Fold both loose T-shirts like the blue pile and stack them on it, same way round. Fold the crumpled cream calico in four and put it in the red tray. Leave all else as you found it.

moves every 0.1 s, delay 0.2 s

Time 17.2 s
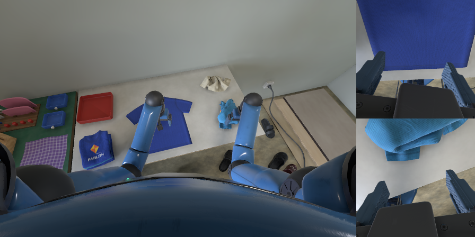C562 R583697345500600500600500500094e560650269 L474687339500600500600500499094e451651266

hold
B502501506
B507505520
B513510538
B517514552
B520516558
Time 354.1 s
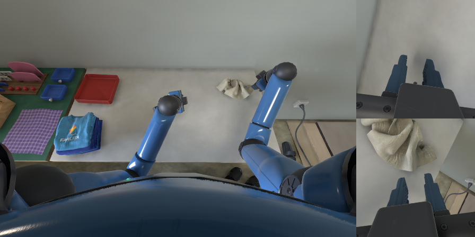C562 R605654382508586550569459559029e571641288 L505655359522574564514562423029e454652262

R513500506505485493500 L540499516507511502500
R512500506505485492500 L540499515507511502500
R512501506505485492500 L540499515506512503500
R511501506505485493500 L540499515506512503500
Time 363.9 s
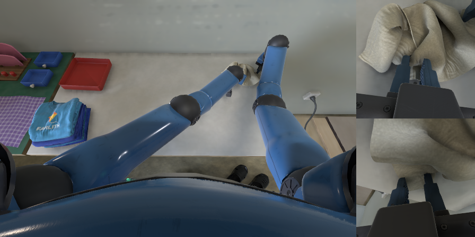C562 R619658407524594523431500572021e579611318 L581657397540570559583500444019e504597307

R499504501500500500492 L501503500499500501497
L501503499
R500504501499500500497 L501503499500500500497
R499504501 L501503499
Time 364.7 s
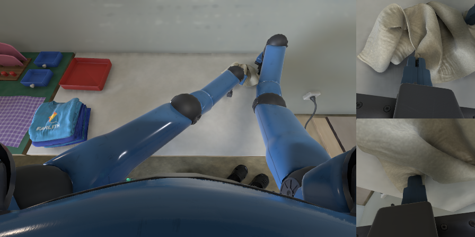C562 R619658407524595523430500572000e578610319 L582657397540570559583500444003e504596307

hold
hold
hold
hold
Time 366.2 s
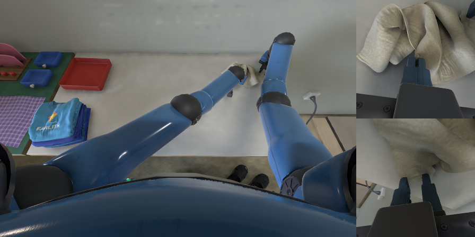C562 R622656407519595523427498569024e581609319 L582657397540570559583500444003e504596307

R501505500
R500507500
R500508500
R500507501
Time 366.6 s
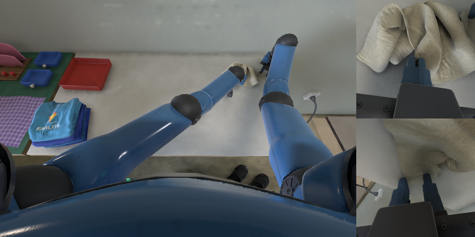C562 R624658406517596524426497567025e583608319 L582657397540570559583500444003e504596307

R500507500
R500508500
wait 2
R500508500499500501496
R499508501
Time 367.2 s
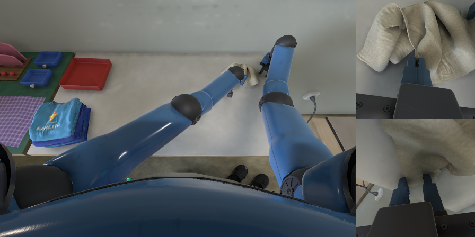C562 R624659407518595524426497567025e583608319 L582657397540570559583500444003e505596307

R499509501500500500490
R498509502
R498509502500500501490
R497509502500500501496
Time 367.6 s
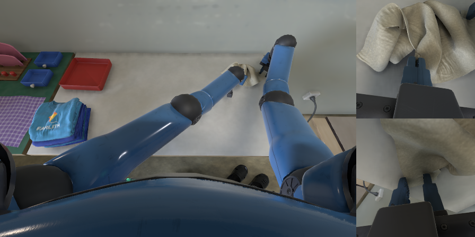C562 R624659407518595524426497567025e583608320 L582657397540570559583500444003e505596307

R497509502500500501492
R497509502500499501492
hold
R498509502499500501497
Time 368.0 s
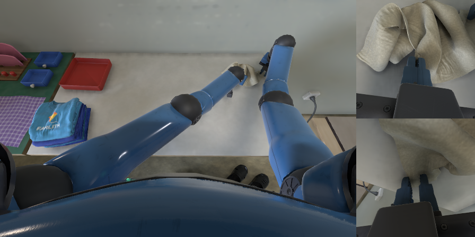C562 R623659407518595524426497567016e583607320 L582657397540570559583500444003e505596307

R497509502
hold
R497509501
hold
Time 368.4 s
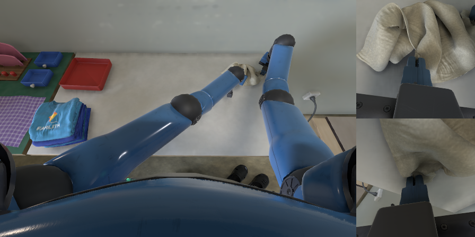C562 R623659408518595524426497567002e583607320 L582657397540570559583500444003e505596307

R498509501
hold
hold
hold
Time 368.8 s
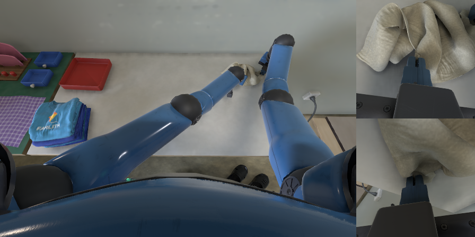C562 R622659408518595524426497567002e583606321 L582657397540570559583500444003e505596307

hold
hold
L500503501499500501497
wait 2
L500503501499500500504
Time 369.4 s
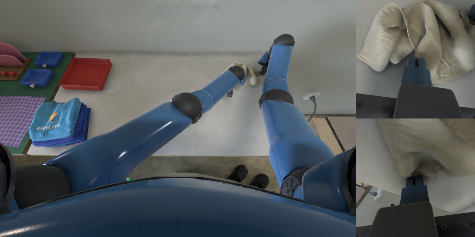C562 R622659408518595524426497567002e583606321 L582657397539570559583500444003e505595308

L500503501499500500504
hold
hold
hold
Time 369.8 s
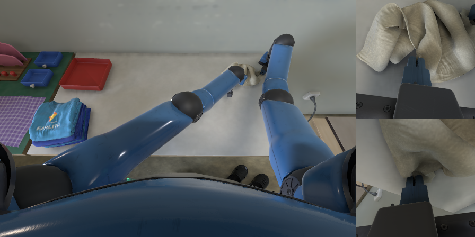C562 R622659408518595524426497567002e583606321 L582657397540571559583500444002e505594308

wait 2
R499508500 L500501501e500500499
R499504500e499497499 L500497501e500496499
R499497500e499491499 L501491501e500489500
R499488500500500500500e499486499 L501484500e499488499
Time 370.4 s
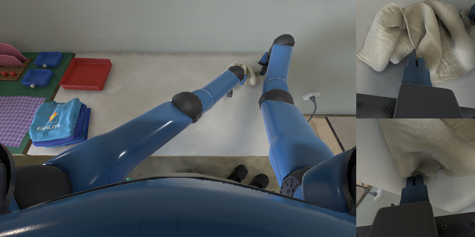C562 R622659408518596524426497567002e582606320 L582657397539571559583500444002e505594308

R499478500e499482499 L500477499e497491497
R499473499e500480500 L499474498e497491497
R500477499e500479500 L499477499e499485498
R500481500e500480500 L500480500e500481500
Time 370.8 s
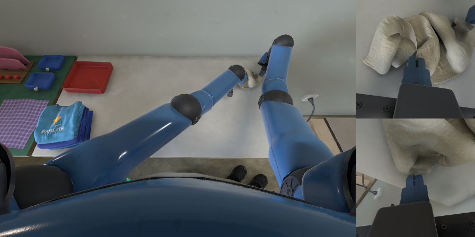C562 R622660408517596524426497567002e582608319 L582657396539571558583500444002e504597307

R501481501e500480500 L500482500e500481500
R500482500e500480500 L500482500e500480500
R500481499e500480500 L500481500e500480500
R500481499e500481500 L500480500e500481500
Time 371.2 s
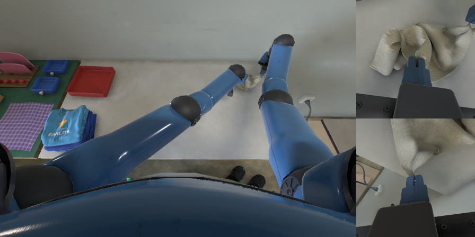C562 R622659408517596524426497567002e582608319 L582656396539571558583500444002e504598306

R500481500e500481500 L500481500e500482500
R500482500e500482500 L500482500e500482500
R500483500e500482500 L500483500e500482500
R500482500e500482500 L500482500e499484499
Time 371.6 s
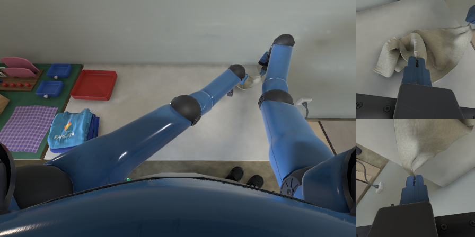C562 R622659408517596524426497567002e582607320 L582656397539571558583500444002e504597307

R499482499e500483500 L499482499e499484499
R499481499e500481499 L499481499e500481500
R500480500e500479500 L500480499e500479500
R500479500e500480500 L500480500e500480500
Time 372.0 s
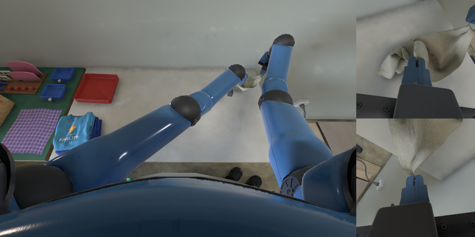C562 R622659408517596524426497567002e582608319 L582656396539571558583500444002e504599306

R500481500e500481500 L500481500e500481500
R500484500e500482500 L500484500e501479501
R500488500e500483499 L500488500e502473502
R500493499e500489499 L500493500e502478503
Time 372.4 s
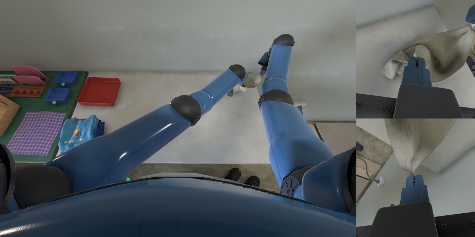C562 R622659408517596524426497567002e582607320 L582656396539571558583500444002e504597306

Re500496499 Le501491501
hold
hold
hold
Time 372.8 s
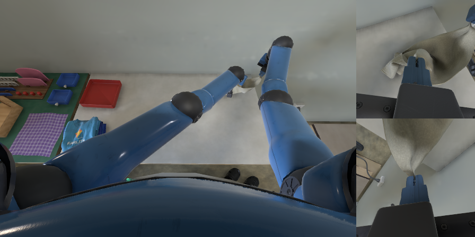C562 R622661408517596524426497567002e582607320 L582658396539571558583500444002e505594307

hold
hold
hold
R499499500 L499499500
R496496498501502500500 L496497499500499500500
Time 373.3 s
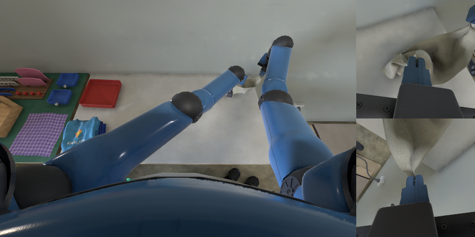C562 R622661408517596524426497567002e582607320 L582658397539571558583500444002e505594307

R493493495503503501500 L491494496500498500500
R490491493504504501500 L487492495501498500500
R485486490505506501500 L481487494501497500500
R480481486506508502500 L475484491501495500500
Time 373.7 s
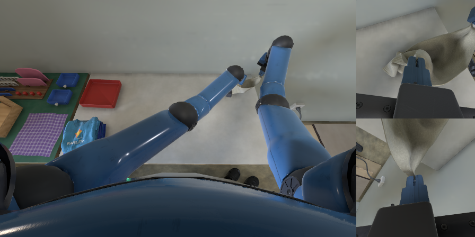C562 R620659406517595526428494569002e581610317 L579656395538571559584500446002e502603304

R476479484507510503500 L471481490501494499500
R472477483509511503500 L467480489501494499500
R471477482509512503500 L465480489500493500500
R470479483509512503500 L465481489500493500500
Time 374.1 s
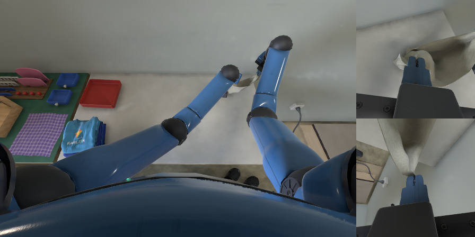C562 R611651401518593533438485577002e576622311 L568649392535570563588500452002e494619298

R470482484509512503500 L465483489501493500500
R470485483509512503500 L464486489501493500500
R469486483508510504500 L463487489501493500500
R468488484507508504500 L463488489501494500500
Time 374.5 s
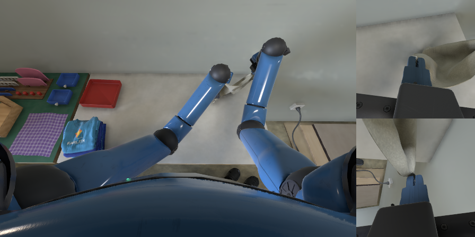C562 R598642393522588543453471583002e568631303 L552642386528569566592500461002e487629293

R467490485507506504500 L464489490501494500500
R466491484506505504500 L463490490501494500500
R467491484506505504500 L462490490501494500500
R466491485506505504500 L463490489501494500500
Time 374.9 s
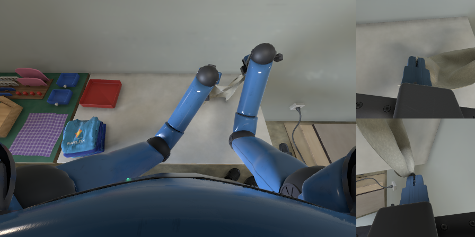C562 R585637387522584549464460584002e561638296 L538637382523569569595500468002e479636288

R465491485506505505500 L462490489501494500500
R465491484506505505500 L462491489501495500500
R465492485506505504500 L462492490501495500500
R465493486506506504500 L461492490501494500500
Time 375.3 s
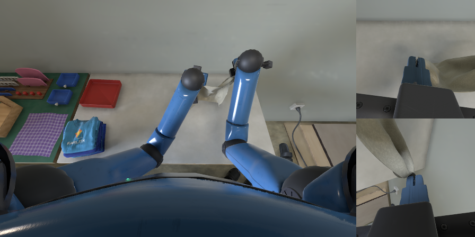C562 R568633379521580556475449582002e555642290 L519633376517567572597500477002e472641283

R464494485506505504500 L461492489501494500500
R463494485506505504500 L461493489501494500500
R463494486506505505500 L460495489501494501500
R462495486506505505500 L460496489501494501500
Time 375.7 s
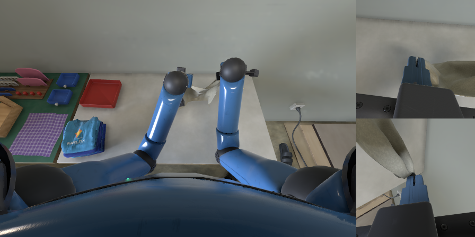C562 R554630373521576561483441579002e548645284 L504630372512566574599500484002e465645279

R462496486506505504500 L460496489501494500500
R461496486506505504500 L460496489501495500500
R465497488506505504500 L464498490501495500500
R473499491504504503500 L472499492501496500500
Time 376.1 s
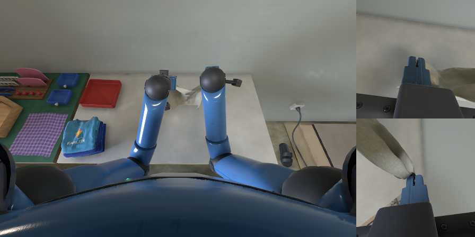C562 R535628366521571567495432573002e541647278 L484628366505565576600500493002e459648274

R484500495502502502500 L483499495501497500500
R494500498
hold
L501500501
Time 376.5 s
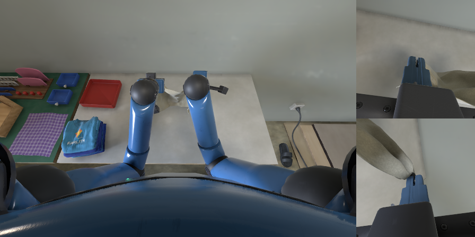C562 R525627363522568570501428569002e537647275 L474627363501564577600500499002e454650270

hold
hold
R499499500
hold
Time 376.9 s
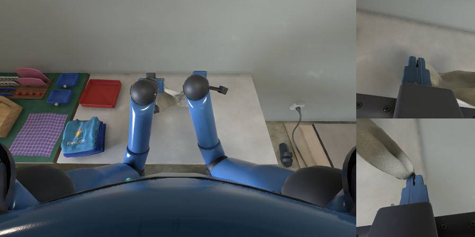C562 R525627363522568570501428570002e537647275 L474627364501564577600500499002e454650270

hold
hold
hold
hold
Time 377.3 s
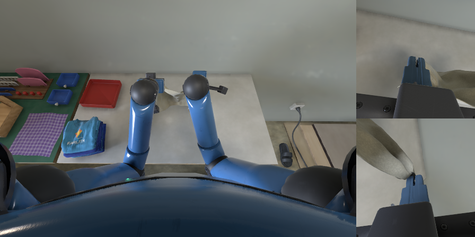C562 R525627363522568570501428570002e537647275 L474627364501564577600500499002e454650270

hold
hold
hold
hold
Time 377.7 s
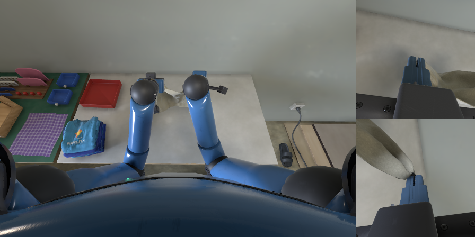C562 R525627363522568570501428570002e537647275 L474627364501564577600500499002e454650270

hold
hold
hold
hold
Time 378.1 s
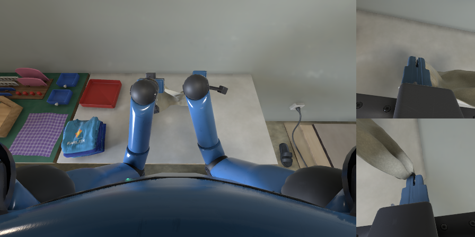C562 R525627363522568570501428570002e537647275 L474627364501564577600500499002e454650270

hold
hold
hold
hold
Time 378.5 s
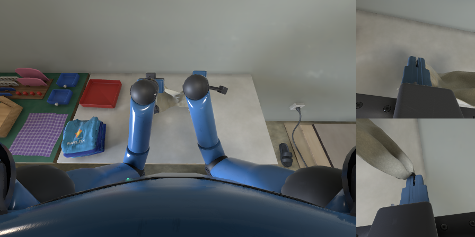C562 R525627363522568570501428570002e537647275 L474627364501564577600500499002e454650270

hold
hold
hold
hold
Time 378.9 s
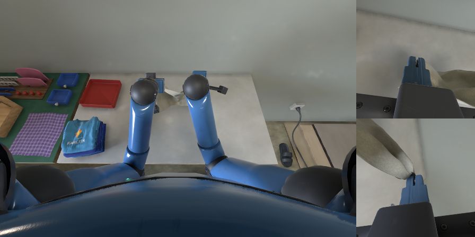C562 R525627363522568570501428570002e537647275 L474627364501564577600500499002e454650270

hold
hold
hold
hold
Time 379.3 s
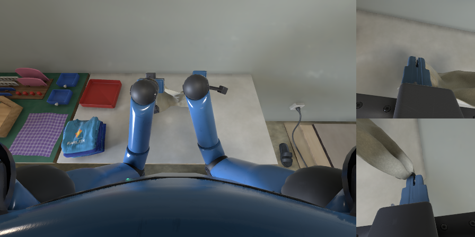C562 R525627363522568570501428570002e537647275 L474627364501564577600500499002e454650270

hold
hold
hold
hold
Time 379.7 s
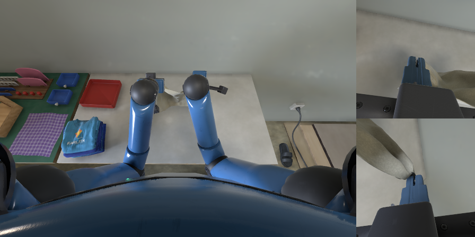C562 R525627363522568570501428570002e537647275 L474627364501564577600500499002e454650270

hold
hold
hold
hold
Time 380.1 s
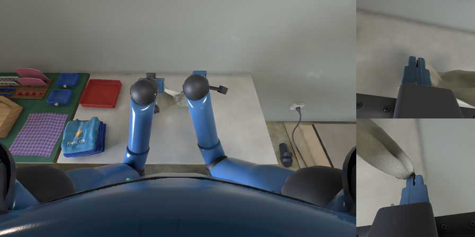C562 R525627363522568570501428570002e537647275 L474627364501564577600500499002e454650270

hold
hold
R501500500 L499499500
R503500501 L497500501
R504499503501500500500 L495500503
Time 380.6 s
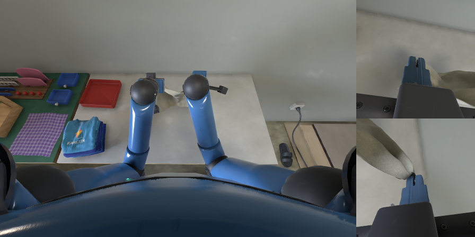C562 R525627363522568570501428570002e537647275 L474627364501564577600500499002e454650270

R505499504 L494500504
R505500504 L494500504
R505500504 L495500504
R504499503 L495500503
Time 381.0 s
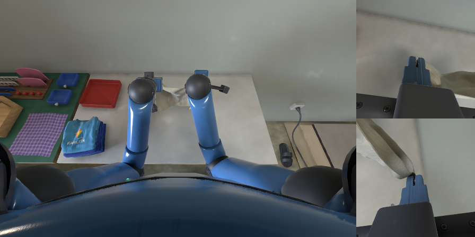C562 R527627364522568570501428569002e538647275 L471627365501564577600500499002e453650270

R503499502 L496500502
hold
hold
hold
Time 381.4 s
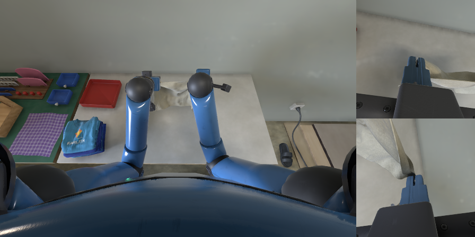C562 R528627365522568570501428569002e538647276 L470627366501564577600500499002e453650271

hold
hold
hold
hold
